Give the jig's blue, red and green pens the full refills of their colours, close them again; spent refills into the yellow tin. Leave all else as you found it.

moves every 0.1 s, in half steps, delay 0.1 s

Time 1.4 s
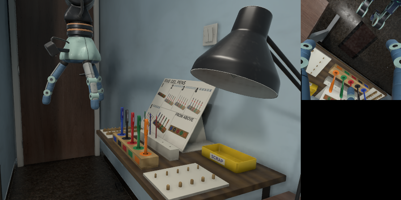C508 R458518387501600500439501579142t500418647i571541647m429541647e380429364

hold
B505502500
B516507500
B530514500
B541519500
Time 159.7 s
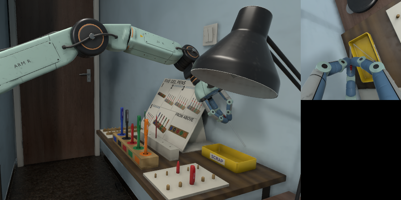C508 R568539433554577466434564541001t500492646i507504646m492504646e457483416

hold
R500502500
R500502500
hold
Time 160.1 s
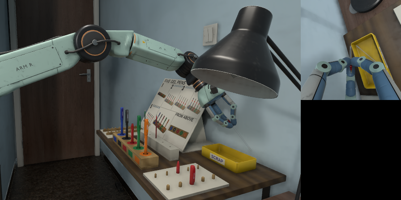C508 R569541433556576465435566539001t500492646i507504646m492504646e457483416

R500502500
R500518500
R500540500
R500548500
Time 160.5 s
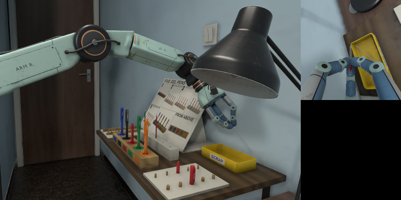C508 R569542432556575466436566539001t500492646i507504646m492504646e457484417

R500542500
R498532501
R498524501t500504498i494497497m506496497
R500514500t500502499i497499499m503498499
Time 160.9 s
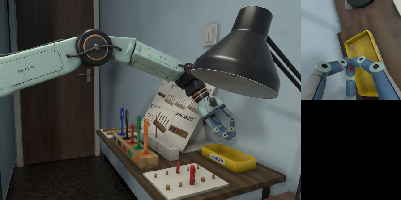C508 R569552433556575466436566539001t500492646i507504646m492504646e458486417

Rt500499500i501500500m499500500
Rt500497500i502501500m498501500
R500500500t500495500i504502500m496502500
Rt500489500i510506500m491506500
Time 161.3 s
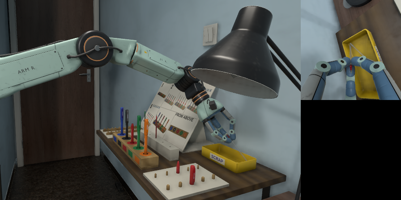C508 R569553433556575466435566539004t500490647i509504647m491505647e458487417

Rt500491500i508505500m493505500
hold
hold
hold
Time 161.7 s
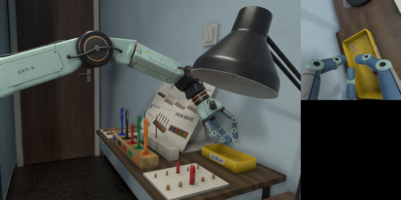C508 R569554433556575466435566539022t500480646i517509647m483510647e458487417

hold
hold
R485472510t500501500i498499499m502499499
R463442521501500502500t500504498i494497497m506497497
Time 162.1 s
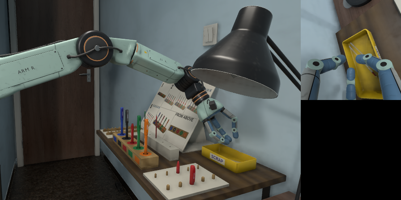C508 R569553433556575466435566539024t500480646i517510647m483510647e458487417

R439420524506502510500t500504500i497498500m503498500
R422414523512502519500t500502499i498499499m502499499
R411422528517502527500t500504499i495497498m505497498
R404436535521502534500t500499500i499500500m500499500
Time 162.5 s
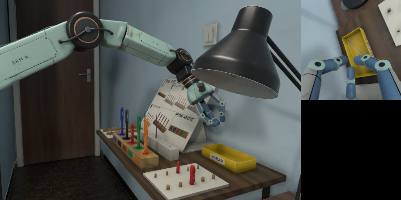C508 R554536438549582470430557544015t500484645i513507645m487508645e448469416

R398454545522502536500t500502500i497498499m503498499
R396472556521504537500t500497501i504502502m496502502
R397490565521504537500t500501500i499499500m501500500
R400502570521502537500t500498501i503502502m497502502
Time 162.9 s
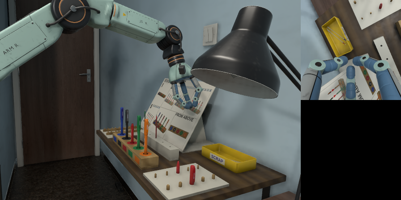C508 R534528448529594482421534551012t500485645i511506645m488506645e442462415

R404508570520502535500t500502499i497499499m502499499
R414514566518502532500t500505498i494497497m506497497
R440526547514502522500
R469536522509502514500t500503499
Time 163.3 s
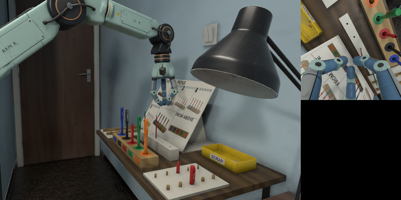C508 R513529463506600496417507556010t500486645i510506645m489506645e438460417

R486526509t500496502i506503503m495503503
hold
hold
Rt500499501m497501501
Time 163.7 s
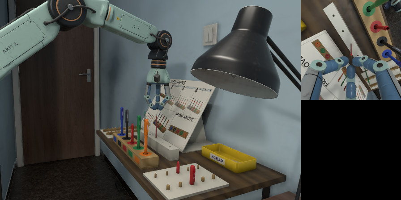C508 R509534467500600500417500556011t500485646i511506645m489507645e438460418

R500504500
R500520500
R499538498
R499544498
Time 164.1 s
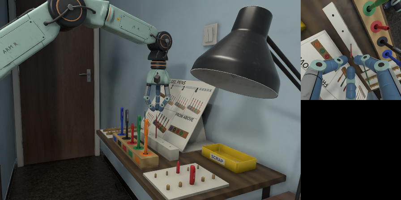C508 R509536467500600500417500556015t500484646i514508646m486508646e439460418

R497544499
R498538501
R500532500
R500518500
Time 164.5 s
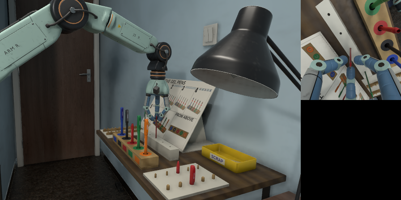C508 R508546467500600500417500556016t500484647i514508646m486508646e440462419

hold
R500500500
Rt500505500i496498500m504498500
hold
Rt500505500i496498500m504498500
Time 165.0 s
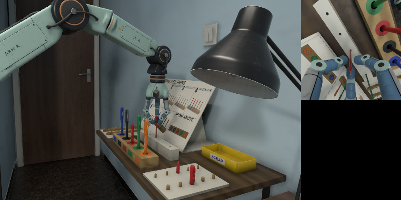C508 R509548466500600500417500556014t500485647i513507646m487507646e440463419

Rt500505500i496498500m504498500
Rt500505500i496498500m504498500
Rt500505500i496498500m504498500
Rt500501499i498499499m502499499
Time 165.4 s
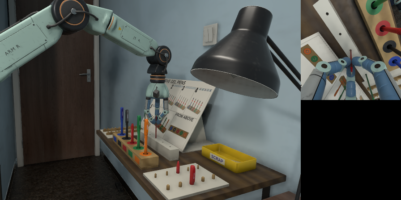C508 R509548466500600500417500556003t500492647i509505647m491505647e440463419

Rt500504497i494496496m506496496
Rt500506496i492495494m508495494
Ri493496495m508496495
Ri493496496m507496496
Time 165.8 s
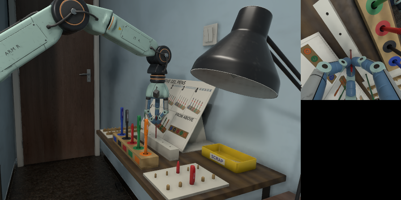C508 R509548466500600500417500556001t500492646i508504646m492504646e440463419

hold
hold
R500472500
R499444498
R492422495
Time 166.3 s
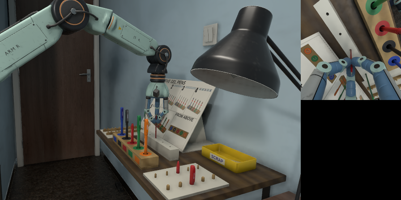C508 R509546467500600500417500556001t500493646i508504646m492504646e440462419

R484412489
R463416476
R440424462
R426438454
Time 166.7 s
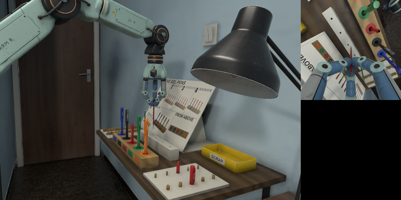C508 R504528464500600500417500556001t500493646i508504646m492504646e434454414

R424454451
R439474460
R459490472
R480498487
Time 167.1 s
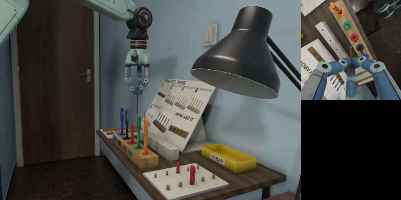C508 R489518454501600501417500556001t500493646i508504646m492504646e419441405

R493500497
hold
hold
R500512500
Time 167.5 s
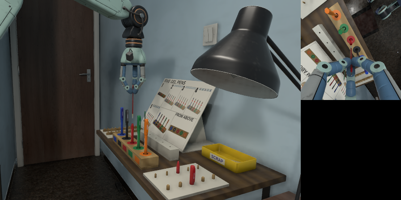C508 R486517452500600500417500556001t500493646i508504646m492504646e417439403

R500522500
R502516499
hold
hold
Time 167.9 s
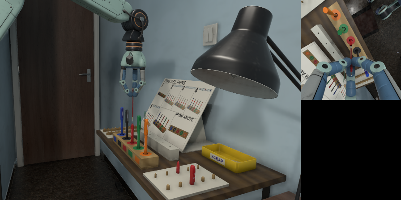C508 R486520452500600500417500556001t500493646i508504646m492504646e418440403

hold
hold
R500504500
R500506500
R500510500
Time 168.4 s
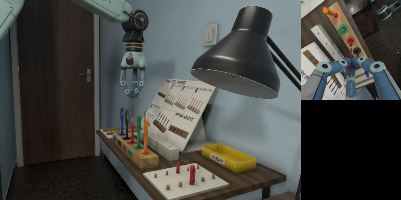C508 R486521452500600500417500556001t500493646i508504646m492504646e418440403

R500512500
R500510500
R499506498
hold
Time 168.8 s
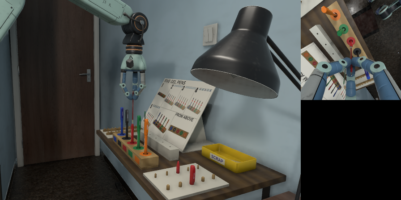C508 R486523452500600500417500556001t500493646i508504646m492504646e418440404

R500500500
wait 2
R500530500
R500560500
R500576500
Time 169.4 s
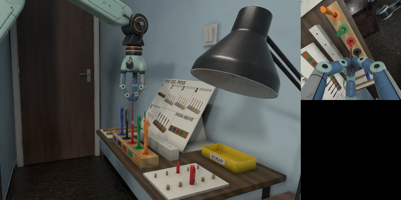C508 R486526452500600500417500556001t500493646i508504646m492504646e418440404

R502574499
R501568497
R499554498t500504498i495497497m505497497
R499530498t500501499i498499499m502499499
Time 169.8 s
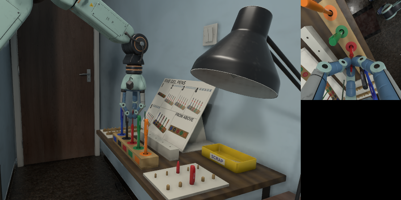C508 R486542452500600500417500556001t500493646i508504646m492504646e423444407

Rt500499500i501501500m499501500
Rt500497500i503502500m497501500
R500500500t500495500i505502500m496502500
Rt500493500i505503500m495503500
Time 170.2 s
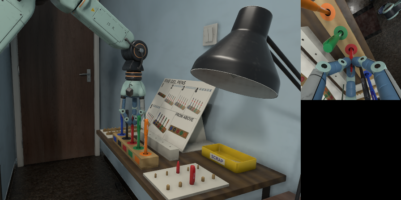C508 R486546452500600500417500556004t500491646i509505646m490505646e424444408

Rm497502500
hold
hold
hold
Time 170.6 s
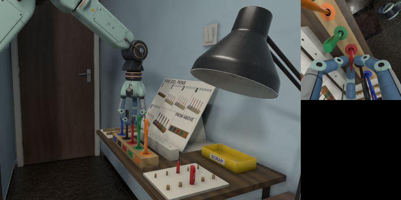C508 R486546452500600500417500556015t500484646i514508646m486508646e424444408

R500468500
R503436498
R515430483500492500500
R531444464500484500500
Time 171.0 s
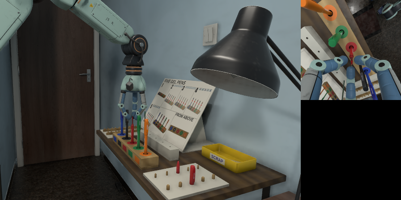C508 R487539452500600500417500556016t500484646i514508646m486508646e422443406

R553468438500480500500
R571490417500480500500
R579500408500478500500
R579500408500478500500
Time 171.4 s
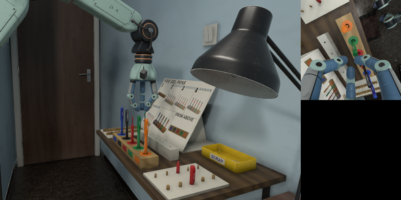C508 R499531436500600500409500542016t500484646i514508646m486508646e426443401

R578504406500478500500
R577510409499478498500
R570536416499474498500
R558564430499472498500
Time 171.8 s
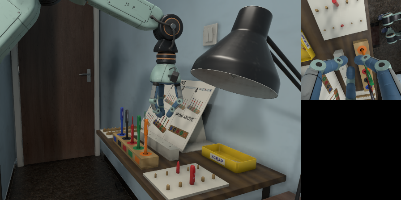C508 R514532418499600501404499528016t500484646i514508646m486508646e434447397

R538590455499474498500
R516604480499478498500
R504590495499482498500
R498562501499488498500
